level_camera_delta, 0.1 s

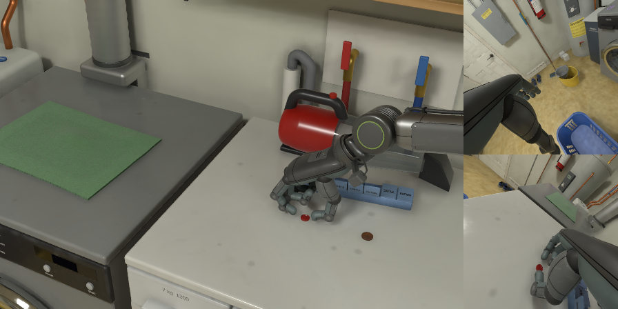R 140 771 900, 0 100 0, -93 0 37, 15, tips 20 33 128, 21 79 129, 7 52 88, -12 48 79, -25 46 71. L -539 584 184, 0 100 0, 89 0 -45, 114, tips 18 13 147, 25 -124 148, 5 -124 149, -15 -125 145, -33 -123 122. Camera 774, 0 57 82, 100 0 0

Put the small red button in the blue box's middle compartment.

R500507500500500500501t500500500i500500500m500500500r500500500l501500500 L500500500500500500500
